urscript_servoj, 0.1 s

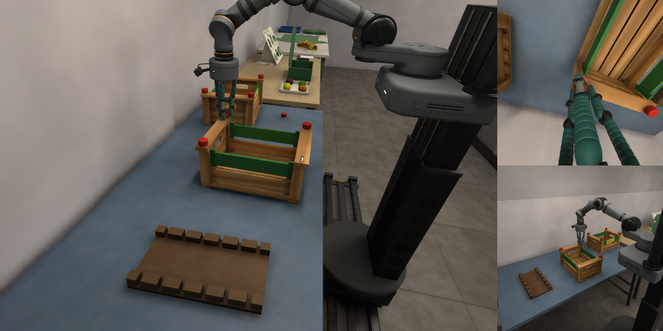R joints 4 -17 60 66 -18 63 111, 682 90 960, 1 -1 -100, -91 41 -1, 29. Torso joints 873. Base. Camera 396 977 1361, 17 -81 -56, -97 -23 3
servoj([0.0676, -0.2893, 1.0467, 1.1538, -0.3144, 1.0976, 1.9306])
rq_move(197)
set_torso([0.873])
set_base([0.000, 0.000, 0.0000])

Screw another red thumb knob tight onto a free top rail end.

servoj([0.0656, -0.2905, 1.0460, 1.1549, -0.3196, 1.0949, 1.9397])
rq_move(204)
